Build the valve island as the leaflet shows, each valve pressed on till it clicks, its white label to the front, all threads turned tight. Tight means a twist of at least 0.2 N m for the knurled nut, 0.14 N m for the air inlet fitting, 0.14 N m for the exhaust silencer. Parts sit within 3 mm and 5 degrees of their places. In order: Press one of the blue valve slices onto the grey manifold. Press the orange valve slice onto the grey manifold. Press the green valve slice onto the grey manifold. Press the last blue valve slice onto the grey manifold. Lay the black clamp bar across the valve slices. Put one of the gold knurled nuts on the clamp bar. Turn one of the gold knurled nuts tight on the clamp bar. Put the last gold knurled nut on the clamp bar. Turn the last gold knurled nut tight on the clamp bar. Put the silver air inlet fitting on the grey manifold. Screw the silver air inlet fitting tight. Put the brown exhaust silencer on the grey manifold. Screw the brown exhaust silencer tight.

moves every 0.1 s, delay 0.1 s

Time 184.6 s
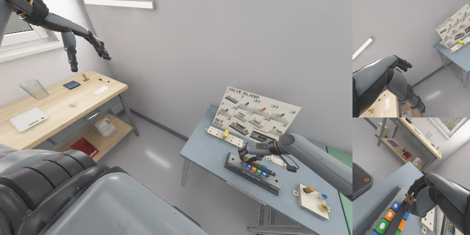C547 R594652316500600501406500534024t515527622i525569624m506566623r487540561e617574225 L426541355500600500448500415096t517513622i529394623m506393625r482393621e382555279

R499499501500441499500t502497501m500506502r500500504
R499499500499440498500i500500501m500502502r500500503e472497552
R499499500499440498500m500500501r500500502
R500500501500440498500m500499500
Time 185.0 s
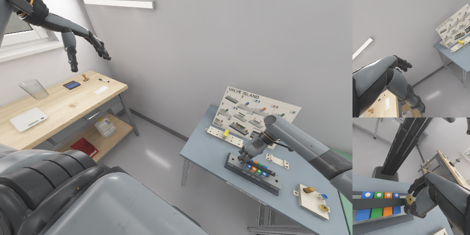C547 R593652316499600502414501449033t516523623i526572625m506572625r487540566e608575246 L426541355500600500448500414096t517513622i529394623m506393625r482393621e382555279

R500500501500440498500r500500501e478494528
R500500500500448497500
R501499500499470497500
hold
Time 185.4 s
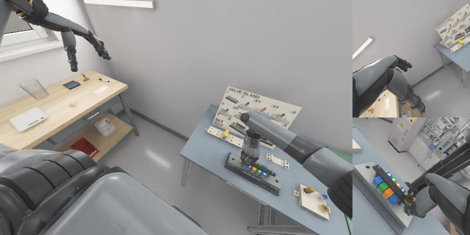C547 R593651316499600502475501403033t517523623i526571625m506572625r487540567e599572258 L427541355500600500448500415096t517513622i529394623m506393625r482393621e382555279

R501500500500498499500
hold
hold
Rt500504500i500495500m500496500
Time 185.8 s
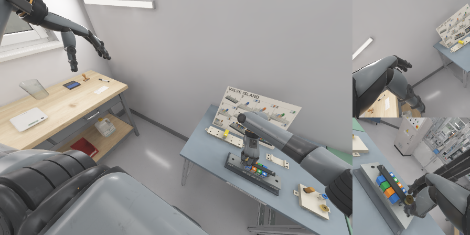C547 R593651316500600501479501402033t517523623i526571625m506572625r487540567e598572259 L426541355500600500448500415096t517513622i529394623m506393625r482393621e382555279

R501501499t500505500i499494500m500495500
Ri499494500m500495500
R501500500500505500500t500501500i500498500m500498500
R500500500500525500500t501509498i500495498m500496498r500500499
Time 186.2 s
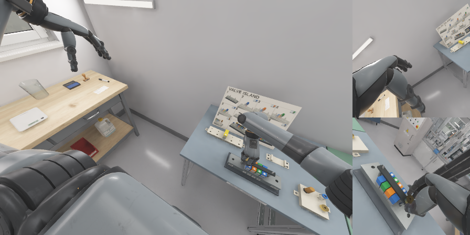C547 R593652316501600501478501402023t517527624i525566625m506566625r487540567e599572259 L427541355500600500448500415096t517513622i529394623m506393625r482393621e382555279

R500500500501546501500t502518495i499490497m500492497r500500497e511504488
R501500499501557501500t501511497i499493498m500495498
R501500499500559501500t501512497i499492498r500500497e525502467
R500499499500559501500t502512496m500496498r500500497
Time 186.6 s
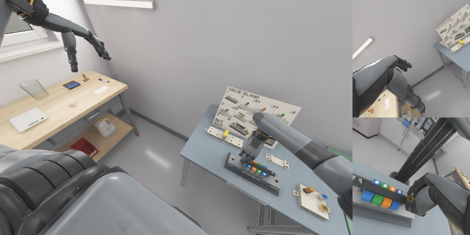C547 R593652316501600501422502437018t516530623i525565625m506564623r487540564e603574253 L426541355500600500448500415096t517513622i529394623m506393625r482393621e382555279

R500499499501559501500t503514496i499491497r500500497
R500499499501560501500t503516495i499489497m500493498r500500497e527498446
R501499499501559502500t502513497i499492498m500495499
R501499499501554501500t501504499i500497499m500498499r500500501
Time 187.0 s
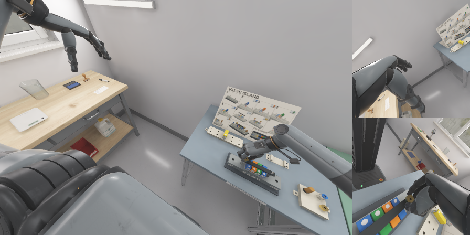C547 R594652316501600500402501521018t516530623i525565625m506563624r487540560e614575234 L426541355500600500448500415096t517513622i529394623m506393625r482393621e382556279

R501500500501548500500t500499500i500501500m500501500e513488462
R500500500501528500500t500498500i500501500m500501500
R500499500501493500500t500498500i500501500m500502500
R500500501501465500500t500497500i500502500m500502500
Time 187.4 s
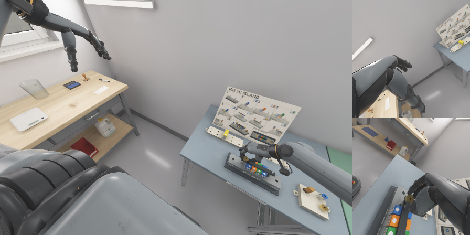C547 R594652316501600500426501567022t516528623i525567625m506566624r487540562e620571220 L427541355500600500448500415096t517513622i529394623m506393625r482393621e382555280

R500501501500451500500t500496500i500503499m500504499
R499500501500444500500t500497500i500503500e482507549
R498500500499440500500t500497500i500503500m500503500r500500503
R498499500499439499500t501501500i500499500m500500501r500500505
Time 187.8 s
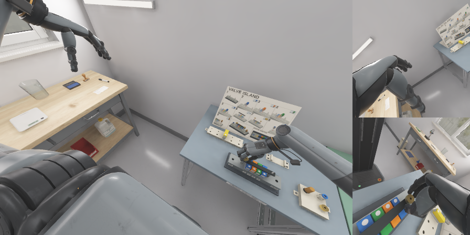C547 R594652316500600502400500500029t516525623i526570625m506570623r487540562e614574233 L426541355500600500448500414096t517513622i529394623m506393625r482393621e382555279

R499500500499440498500t501504501i500495500m500497501e470496549
R499500501500440498500
R500499500499440498500t500504500i500495500m500496500
R500499500499443498500t500503499i500498500m500499500
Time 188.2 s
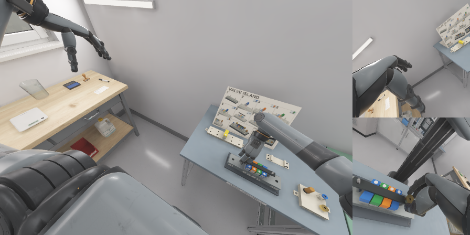C547 R593652316499600502436501423024t517527624i525567625m506567624r487540566e603574253 L427541355500600500448500414096t517513622i529394623m506393625r482393621e382555279

R500499500499479498500t501516495i499492498m500493498r500500498e493496509
R500500499500525499500t503527490i499487495m500489495r500500497
R502500499500552500500
R502500498500559501500t504523492i499487496m500493497r500500497e524503469
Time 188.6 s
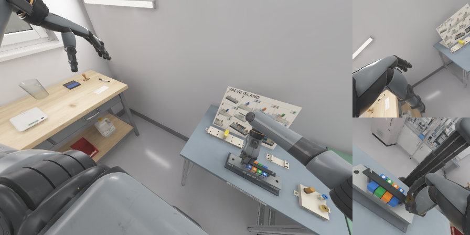C547 R594652316501600502441502419017t516530623i525565624m506562623r487540564e601573256 L427541355500600500448500414096t517513622i529394623m506393625r482393621e382555279

R501499498500560501500r500500497
R501499498500560501500t504521493r500500497
R501499498500560501500t504519494i499488497m500494498r500500497e528499447
R500499498500560501500t503515496i499491498m500496499
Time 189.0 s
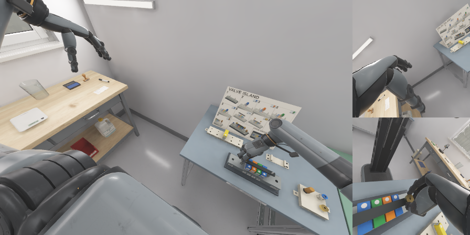C547 R594652316501600501400501494017t516531623i525565624m506563623r487540561e610575241 L426541355500600500448500415096t517513622i529394623m506393625r482393621e382556279

R500499498501555501500t501506498i500496499m500498499r500501500
R500500498501550501500t500499500i500500499m500500499r500500502e514488459
R499500498501536501500t500499500i500501500m500501500
R499499499501502500500t500498500i500501500m500501500
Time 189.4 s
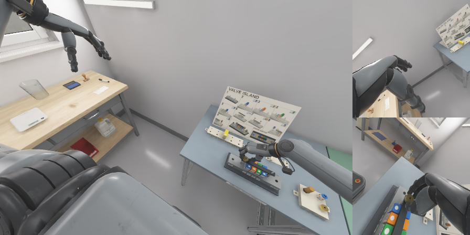C547 R594652316500600500424500565020t516529623i525567625m506564623r487541561e619572222 L426541355500600500448500415096t517513622i529394623m506393625r482393621e382555279

R499500500501471500500t500498500i500502500m500501500
R499501501500454500500t500495500i500504500m500503500
R499500501500446499500t501495500m500506500r500500503
R499500501500442499500i500502500m500505501r500500504e479503553
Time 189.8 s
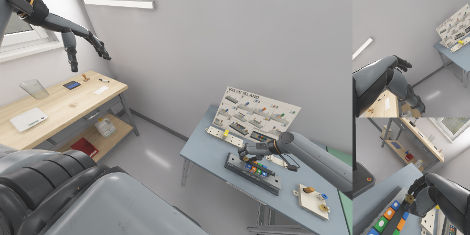C547 R594652316500600502404500528027t516525623i526570625m506567624r487540561e617573227 L426541355500600500448500415096t517513622i529394623m506393625r482393621e382556279

R499499500499440499500r500500504
R499499500499440498500t500504501i499494500m500497501r500500503
R499500500499440498500t500504501m500496500e470496544
R500500500499440498500t500504500i499494500m500495500
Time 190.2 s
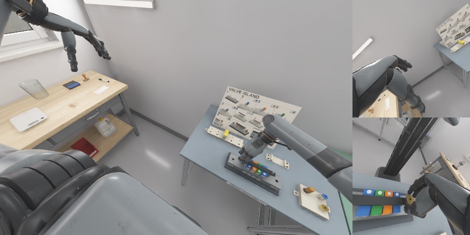C547 R593652316500600502417501444028t516525623i525568625m506569625r487540566e607574248 L427541355500600500448500414096t517513622i529394623m506393625r482393621e382555279

R500499500499440498500t501503499i500498499m500499499
R500500500499466498500t501513496i500494498m500495498r500500498
R501500500500513498500t502524492i499488496m500490496r500500497e503499497
R502500500500546499500t503532487i499483494m500486494r500500497
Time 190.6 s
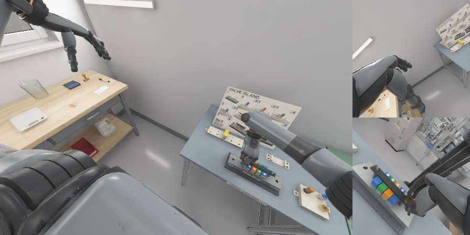C547 R593652316500600501463501407020t517529623i525566624m506564623r487540566e599573258 L427541355500600500448500414096t517513622i529394623m506393625r482393621e382555279

R502500499500558500500i499482494m500490496r500500497
R502499498500560501500t506528489r500500497e528503462
R501499498501560501500t506524491i499483495m500492497r500500497
R501499498500560501500t507521493i499487496m500493497r500500497e529499447
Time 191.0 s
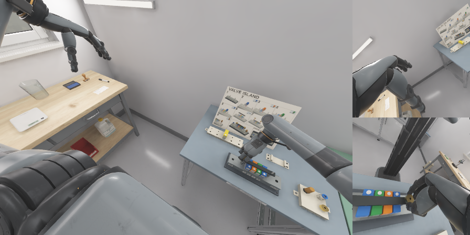C547 R593652316501600501406501465016t514531622i525565624m506562622r487540562e606575248 L426541355500600500448500415096t517513622i529394623m506393625r482393621e382555279

R501499498500560501500t506516495i499489497m500496499
R500499498501557501500t503508498i500495498m500498499e521492449
R500499498501551501500t499500500i500499500m500499500r500500502
R500500498501544501500t499499500i500500499m500501500r500500502
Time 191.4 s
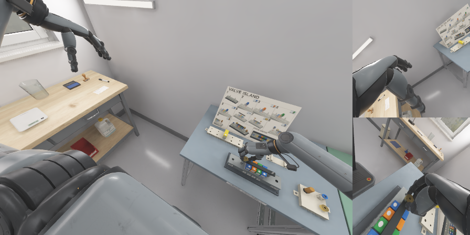C547 R594652316501600501412501547018t515530623i525566625m506562623r487540559e617573227 L426541355500600500448500415096t517513622i529394623m506393625r482393621e382555279

R499500498501515500500t499499500i500501500m500501500
R499500499501481500500t500498500i500501500m500502500
R499500500500460500500t500497500i500502500m500502499e492506530
R500500501500449500500t501494500i500505500m500506500r500500502
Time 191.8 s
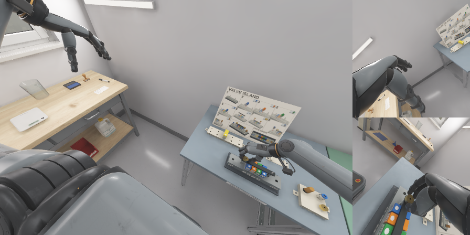C547 R594652316501600501415500552022t514528623i525568625m506565623r487540561e619572222 L427541355500600500448500415096t517513622i529394623m506393625r482393621e382555280

R500500501500443499500t502495501i500504500m500508501r500500504
R498500500499440499500i500502500r500500504
R498499500499440498500m500501501r500500503e472497553
R499499501499440498500t501499500
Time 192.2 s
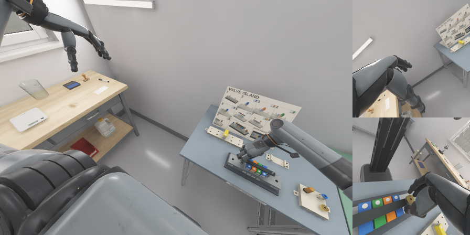C547 R593652316500600502404500471033t516523624i526572625m506573624r487540565e611575241 L426541355500600500448500414096t517513622i529394623m506393625r482393621e382555279

R500500501499440498500r500500501
R500501500499441498500
R501500500500446498500e485494519
R501499500500467498500
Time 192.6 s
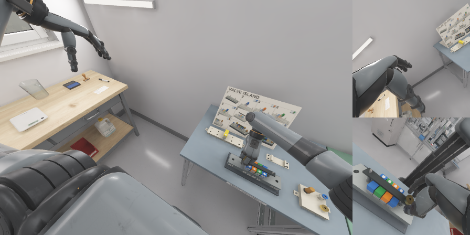C547 R593652316499600501460501408033t517522624i526572625m506571624r487540566e600574257 L427541355500600500448500414096t517513622i529394623m506393625r482393621e382555279

R501499500500488498500
hold
hold
hold
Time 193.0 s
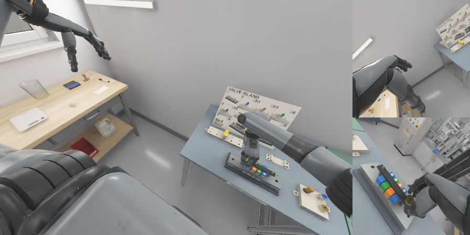C547 R593652316500600501479501402033t517522624i526572625m506571624r487540566e598572259 L426541355500600500448500415096t517513622i529394623m506393625r482393621e382555279

hold
R499500500t500505500i500495500m500496500
hold
Rt500505500i500495500m500496500
